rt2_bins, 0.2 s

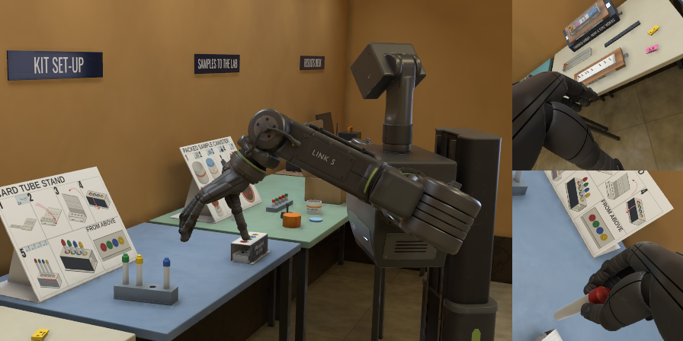R 374 -471 216, 1 0 -100, 100 -5 1, 7, tips 13 28 104, 20 47 105, 5 48 105, -9 36 47, -18 35 42. L 461 337 302, -1 0 -100, -99 15 1, 81, tips 12 10 103, 18 -89 104, 3 -90 105, -10 -90 102, -24 -88 86. Base. Camera 513 1496 605, -10 -98 -16, -99 10 2

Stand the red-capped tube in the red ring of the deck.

0 115 109 116 128 128 113 255 128 128 128 128 128 128 128 128 128 128 128 128 128 128 128 128 128 128 128 128 128 0 128 128 128 128 128 128 128 128 128 128 128 128 128 128 128 128 128 128
